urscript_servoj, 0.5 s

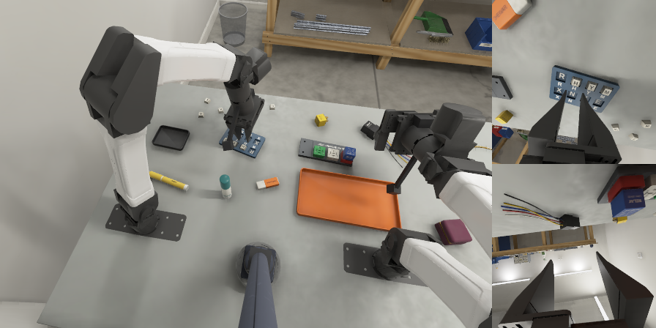R joints -1 -39 154 2 84 -6, 358 -294 110, 89 8 -46, -12 99 -5, 75. L joints 32 17 103 49 86 20, 337 94 42, 13 -15 -98, 23 97 -12, 26. Camera -93 12 629, 50 9 -86, 17 -99 0
servoj([-0.0222, -0.6810, 2.6873, 0.0425, 1.4671, -0.1083]) # right
rq_move(0) # right
servoj([0.5656, 0.2931, 1.7959, 0.8633, 1.5087, 0.3478]) # left
rq_move(167) # left

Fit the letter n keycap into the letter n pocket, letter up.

servoj([0.5694, 0.5432, 1.3676, 1.0023, 1.6715, 0.5511]) # left
